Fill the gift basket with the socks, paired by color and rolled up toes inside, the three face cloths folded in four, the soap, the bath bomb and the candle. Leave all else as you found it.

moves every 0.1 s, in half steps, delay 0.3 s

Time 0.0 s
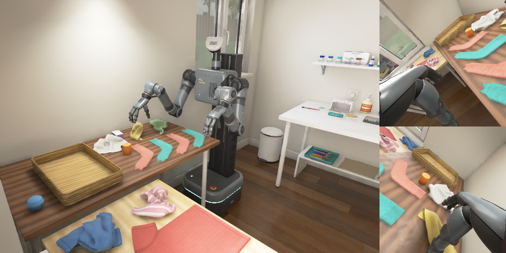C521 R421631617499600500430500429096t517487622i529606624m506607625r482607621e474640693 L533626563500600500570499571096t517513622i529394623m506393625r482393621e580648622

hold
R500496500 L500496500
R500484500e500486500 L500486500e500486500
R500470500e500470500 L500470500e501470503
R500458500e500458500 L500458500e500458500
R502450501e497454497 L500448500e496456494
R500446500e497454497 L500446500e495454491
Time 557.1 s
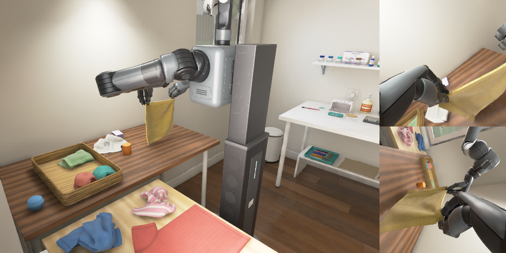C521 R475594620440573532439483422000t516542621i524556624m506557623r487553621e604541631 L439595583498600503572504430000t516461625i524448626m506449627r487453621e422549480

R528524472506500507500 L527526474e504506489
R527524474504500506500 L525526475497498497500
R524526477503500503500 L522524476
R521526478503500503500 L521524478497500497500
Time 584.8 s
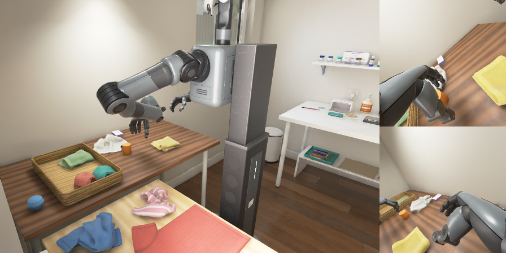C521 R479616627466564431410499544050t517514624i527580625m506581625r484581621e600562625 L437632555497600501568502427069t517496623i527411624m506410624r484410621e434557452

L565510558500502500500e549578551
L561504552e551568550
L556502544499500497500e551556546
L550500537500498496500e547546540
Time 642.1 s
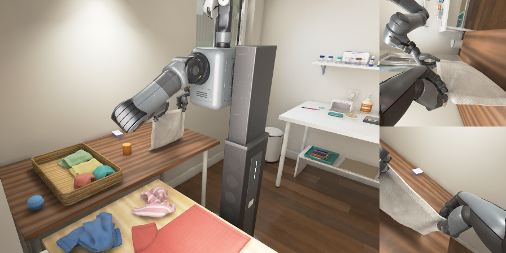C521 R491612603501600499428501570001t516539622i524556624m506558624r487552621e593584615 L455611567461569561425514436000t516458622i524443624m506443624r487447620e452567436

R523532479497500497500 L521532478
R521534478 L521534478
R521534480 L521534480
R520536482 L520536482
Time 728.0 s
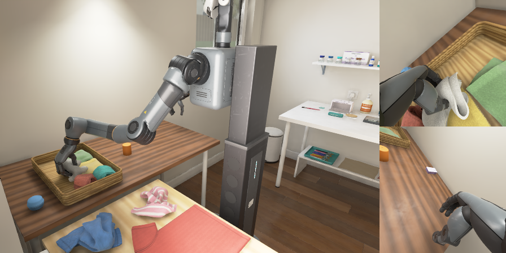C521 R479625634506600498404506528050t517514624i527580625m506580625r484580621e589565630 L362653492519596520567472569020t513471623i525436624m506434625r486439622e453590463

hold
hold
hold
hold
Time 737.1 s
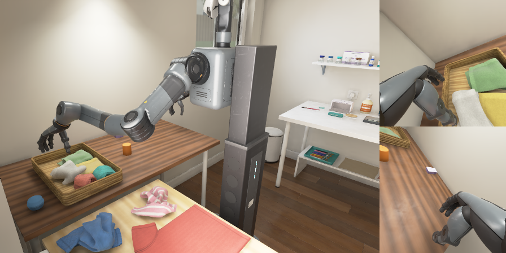C521 R479625634506600499404507528050t517514624i527580625m506580625r484580621e589565630 L355624489500600500598500480085t517504624i528403625m506402624r483403621e457576438

L508510501500466500500i500499500
L507514503500466500500t500501500i500499500m500498500r500498500
L506514502500466500500
L504514501500466500500t500502500i500499500r500498500
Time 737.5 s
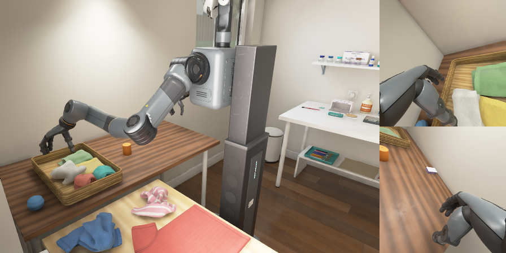C521 R479625634506600499404507528050t517514624i527580625m506580625r484580621e589565630 L357626489500600500600500506089t516506624i528400625m506400624r483401621e458580441

L506516502500466500500i500499500m500499500
L506514500500466500500t501501500i500498500m500498500r500498500
L506514502500466500500i500499500
L506514502498466499500t500502500i500499500m500498500
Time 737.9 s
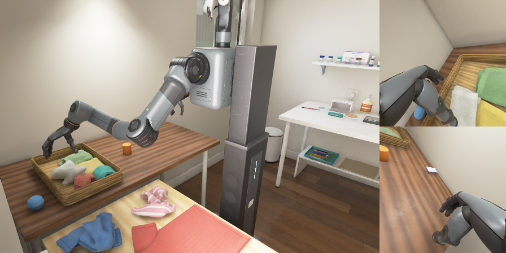C521 R479625634506600499404507528050t517514624i527580625m506580625r484580621e589565630 L358629490500600500596500528092t516508623i529399625m506399624r483399621e458584446

L506514502498466499500
L506514500501466498500i500499500r500499500e489510528
L506516502501466498500t500501500m500499500
L504516501500468500500
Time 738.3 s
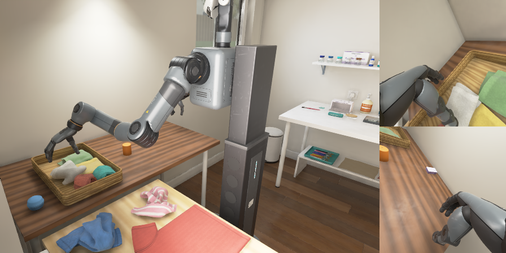C521 R479625634506600499404507528050t517514624i527580625m506580625r484580621e589565630 L359632490500600499584501555096t517510623i529397625m506397625r482397621e457588454

L504526501500480500500
L502534501
L500540500
L498538499
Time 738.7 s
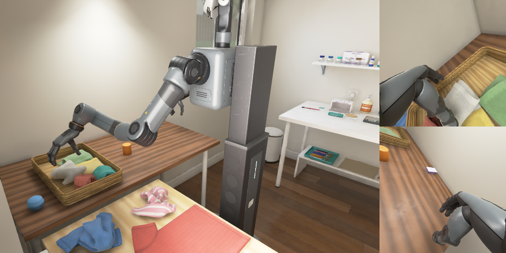C521 R479625634506600499404507528050t517514624i527580625m506580625r484580621e589565630 L360635491500600500571500571096t517510623i529398625m506396625r482397621e455590459

L500532500
L502526501499500502500
L500522500
L501522498
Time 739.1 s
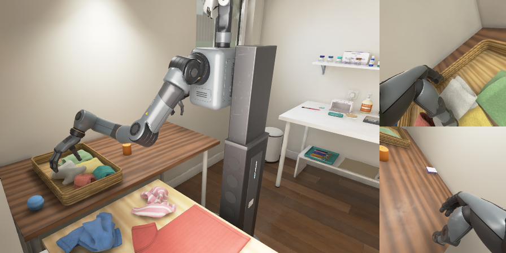C521 R479625634506600499404506528050t517514624i527580625m506580625r484580621e589565630 L360643490500600500570500571096t517510623i529398625m506396625r482397621e456591462

L500522500
L500522500
L500512500
hold
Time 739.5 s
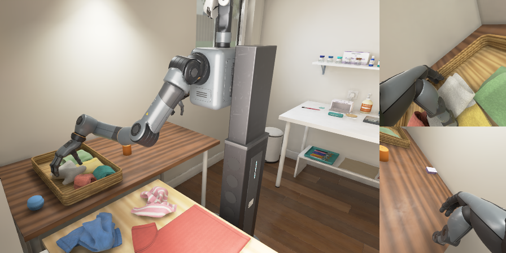C521 R479625634506600498404507528050t517514624i527580625m506580625r484580621e589565630 L360649490500600500570501572096t517510623i529398625m506396625r482397621e456592463

hold
L502500501t500498501i500501500m500502500r500502500
L503500503t500495501m500501500r501506500
L503500503t500497501m500502500r500501500
L503500503t500497501r500504500
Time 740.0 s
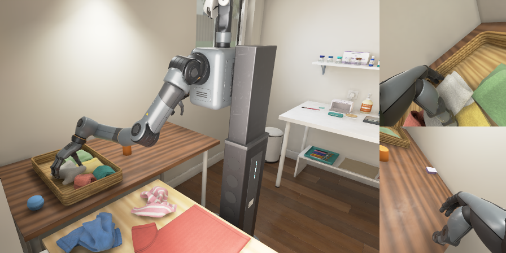C521 R479625634506600498404507528050t517514624i527580625m506580625r484580621e589565630 L360651491499600500570501572096t517510623i529399625m506396625r482397621e456593463

L505500504t500494501i500499499m500503500r500503500
L505500504497498501500t500496500i500499499m500505500
L503500503i500499498m500505500r500503500
L503500503500500500500t500499499i500500498m500505500r500504500
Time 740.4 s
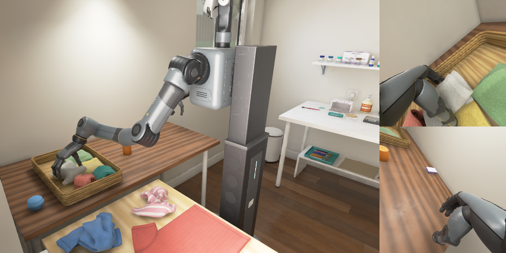C521 R479626634506600498404507528050t517514624i527580625m506580625r484580621e589565630 L361651491500600500570501572089t517506624i528403626m506398625r483401621e457593464

L505500504t500497499i500504498m500505500
Lt500496500i500501499m500505500r500504500
L503498503t500495500i500504500m500505500r500504500
L505500504i500502500m500501500r501506500
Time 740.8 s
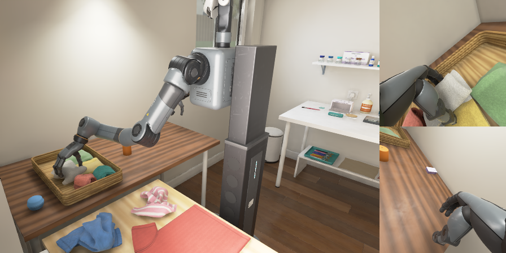C521 R479626634506600498404507528050t517514624i527580625m506580625r484580621e589565630 L362651492499600499569501572080t517502624i528405625m506404624r483406621e457593464

L505500504t500492500i500505500m500502500
L503500503t500496500m500505500
L503500503t500496500i500505500r500503500
L503500503t500496500i500505500m500505500r500504500
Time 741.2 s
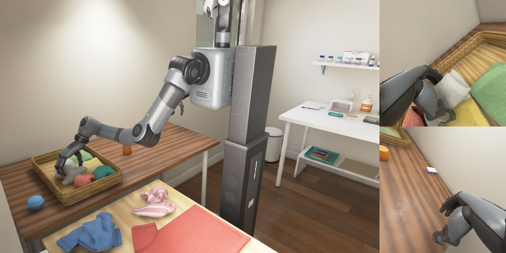C521 R479626634506600498404507528050t517514624i527580625m506580625r484580621e589565630 L363651493499600499569501572070t517495624i528409625m506409624r484412621e458593464

L503500503i500505500m500505500
L503500503i500502500m500501500r500505500
L505500504t500492500i500504500m500503500r500505500
L505500504t500487499i499507500m500504500
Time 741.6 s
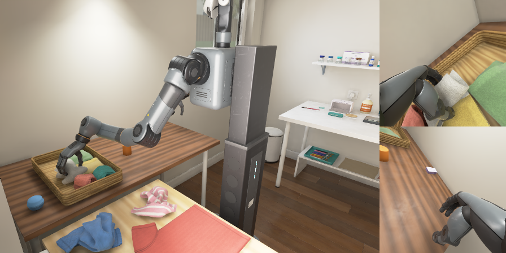C521 R479625634506600498404507528050t517514624i527580625m506580625r484580621e589565630 L363651493499600499569501572060t517491624i527414625m506414624r484415621e458594464

L503500503499500502500t500487499i499508500m500505500r500503500
L503498503t500489498i499508499m500506499r500505500e498496495
L503498503t501491498i499508499m500507499r501507500
L503500503t501493499i499507499m500507499r501507500
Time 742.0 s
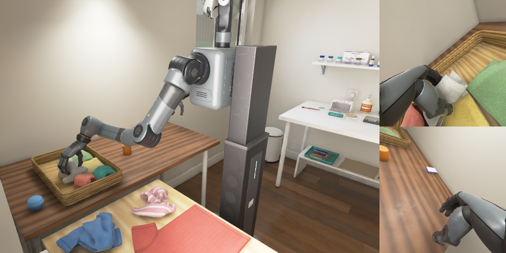C521 R479625634506600498404507528050t517514624i527580625m506580625r484580621e589565630 L364651494499600499569501572045t517481623i527420625m506418625r484420621e458594464

Lt500496500m500505500r501506499
Lt500499500i500503500r500505499
Lt500501500m500502500r500504500
Lt500502500m500502500r500503500
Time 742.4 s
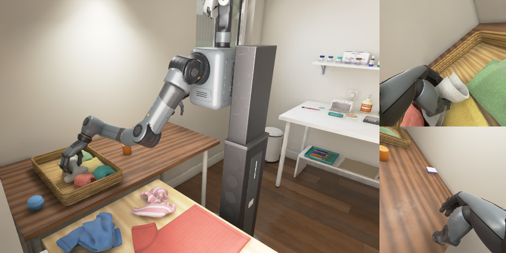C521 R479625634506600499404507528050t517514624i527580625m506580625r484580621e589565630 L365651495498600499569502572028t518472622i526428624m506426624r485427621e458594464

Lt500502501i500501500r500503500
Lt500502501
hold
hold
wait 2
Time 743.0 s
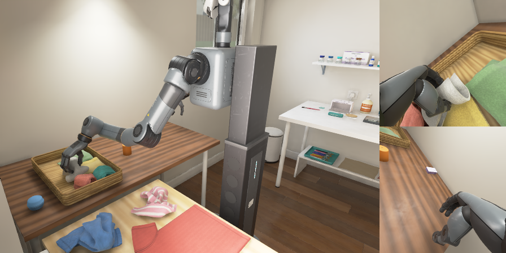C521 R479626634506600498404507528050t517514624i527580625m506580625r484580621e589565630 L365651495498600499569502572031t517476623i526429624m506429624r486433621e458594464

L500500500501500498500t499500500i500500501
L499500497505500493500t499502500i500499500m500499500r500497500
L497500497508500490500t500503500i500498500m500498500r499494500
L497500497510500491500t500504500i500498500m500498501r499493500
L497502497510500491500t500502500i500499500r500496500
L497502497510500491500
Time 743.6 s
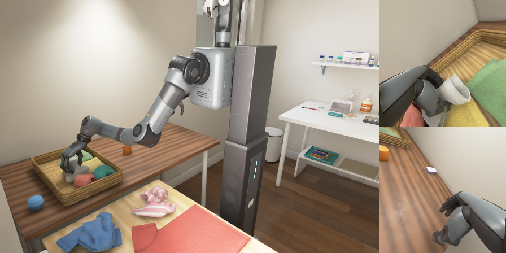C521 R479626634506600498404507528050t517514624i527580625m506580625r484580621e589565630 L365651495502600501569498572033t517477623i526428625m506428624r485431621e458593464

L497502497510502491500t500499500i500501500m500501500r500501500
L495502496510502491500
L497502497510500491500
L497504497507500492500
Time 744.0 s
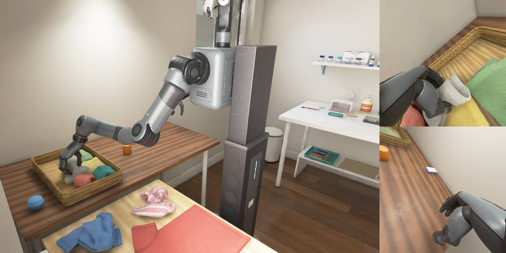C521 R479625634506600498404507528050t517514624i527580625m506580625r484580621e589565630 L364651494509599509569487571037t517480623i526427625m506427625r485426621e457593464

L499504497507500492500t500501500i500499500m500499500r500499500
L498504499508500490500
L498504499510500491500i500498500m500498500r500498500
L498506499509500493500t500501500i500498500r500499500
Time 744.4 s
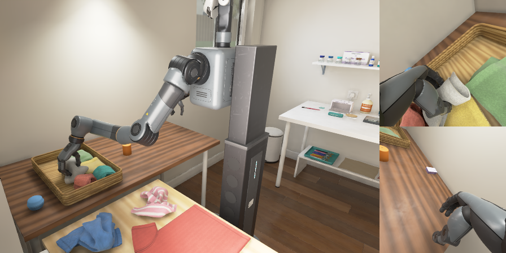C521 R479625634506600498404507528050t517514624i527580625m506580625r484580621e589565630 L364652494515598515568479570036t517479623i526427625m506427625r485427621e456592464

L499506497507500492500t500501500i500498500m500498500r500499500
L500498500497500501500i500498500m500498500r500499500
hold
Lm500498500
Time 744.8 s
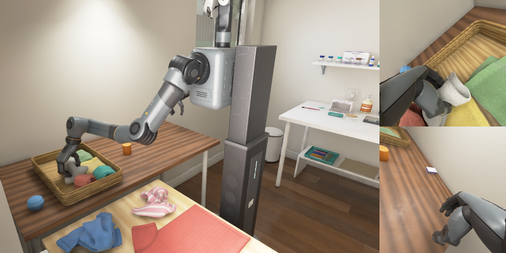C521 R479625634506600498404506528050t517514624i527580625m506580625r484580621e589565630 L364653494521595521567470568038t517481623i526426625m506426624r485426621e454592465

hold
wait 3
L500502500t500501500m500498500r500499500
L500504500503500499500
L500504500m500499500
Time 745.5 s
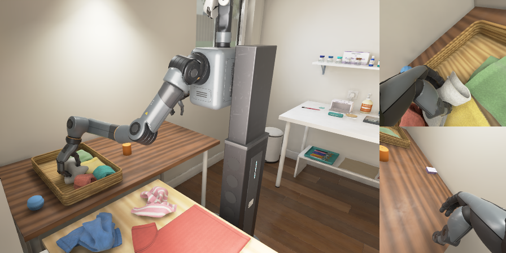C521 R479625634506600498404507528050t517514624i527580625m506580625r484580621e589565630 L364652494520596520567472569040t517481623i526424625m506424624r485425621e454592465

L500504500505500498500
L499504497t500502500i500497500m500497501r500498500
L499504497500500500500r500497500
L497504497497500501500t500504500i500495500m500495501r500495500
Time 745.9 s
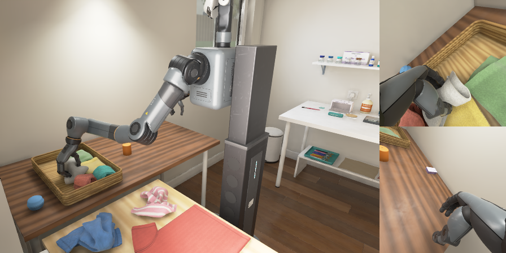C521 R479625634506600498404506528050t517514624i527580625m506580625r484580621e589565630 L364653494520596521567471568041t517482623i526424625m506424624r485424621e454592465

L497504497497500503500i500495500m500495500r500495500
L497502497497500503500t500504500i501494500m500493500r499494500
L497504497497500503500i501495500m500494500r499494500
L498504495497500503500t500504500i501494500m500493500r499494500
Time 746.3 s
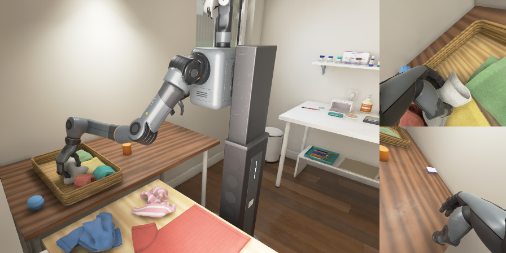C521 R479626635506600498404506528050t517514624i527580625m506580625r484580621e589565630 L363653494519596521567472568048t516485623i526421624m506421625r485421621e454592465

L498504495497500503500i501495501m500494501r500495500
L498504495497500503500t500504500i501494500m500493500r499494500
L497504497497500503500i501495500m500494500
L495504496t500505500i501493500m500493500r499494500
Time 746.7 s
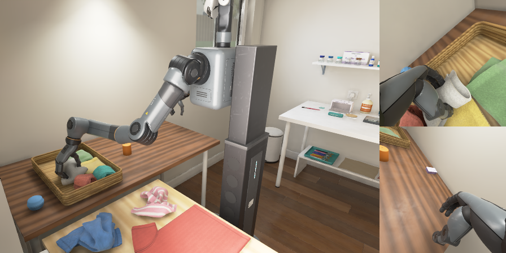C521 R479625634506600498404506528050t517514624i527580625m506580625r484580621e589565630 L363653493517597519568475569056t516489623i527416624m506416624r484416621e454592465

L496504494497500501500
L496504494t500505500i501494500m500493501r499494500
L498506495497500501500
L498504495t501504500i501495499m500494500r499494500
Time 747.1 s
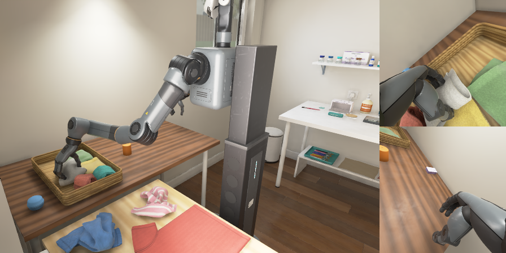C521 R479625634506600498404506528050t517514624i527580625m506580625r484580621e589565630 L362653492515598516568478570068t516494623i528409625m506409624r484410621e454592465

L496504494499500502500
L496504494499498502500t500504500i501494499m500494500r500495500
L496504494497498501500
L496504494497500501500t500505500i500495500m500494500r500495499
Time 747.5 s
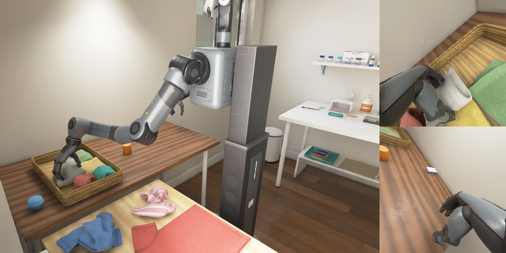C521 R479625635506600498404506528050t517514624i527580625m506580625r484580621e589565630 L361653492514598515569480570076t517498623i528405624m506405624r483404621e454592465

L496504494t500503500
L498504495500500500500t500504500i500496500m500494500r500495499
L496504494500500500500m500496500
L496504494499500502500t500504500i500496499m500495499r500495500
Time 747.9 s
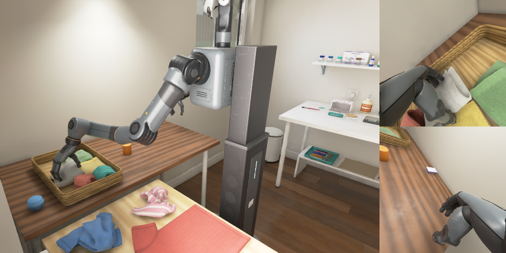C521 R479625635506600498404506528050t517514624i527580625m506580625r484580621e589565630 L360653491512598513569482570085t517502623i528400624m506401625r483401621e454591465

L496504494
Li500498500m500497500
L497504497498500499500i500500501r500499500
Lm500500501r500500501
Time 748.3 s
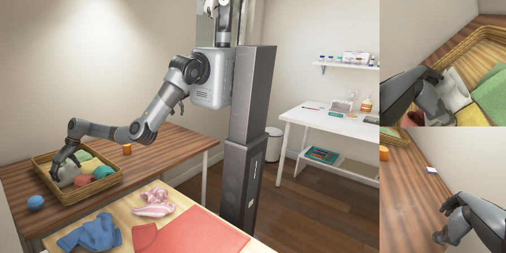C521 R479625634506600498404506528050t517514624i527580625m506580625r484580621e589565630 L360653490511599512569484570094t516507623i529397624m506396624r482396620e454591465

Li500502500m500501500r500501501
Li500502500m500501500r500502501
L500500500t500499500m500499500r500503500
L500488500i500503501m500503500
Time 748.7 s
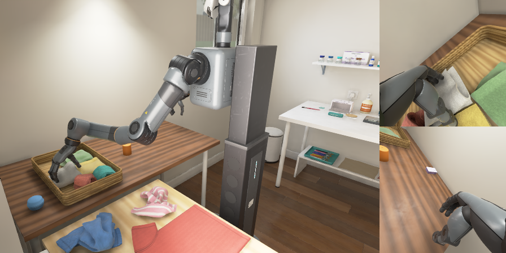C521 R479625634506600498404506528050t517514624i527580625m506580625r484580621e589565630 L359653489511599511569485571095t516508623i529396624m506396624r482396621e454591465

L501476498500500500500r500502500
L501470498m500504500
L502466501499500502500m500501500r500501500
L501458503497506503500
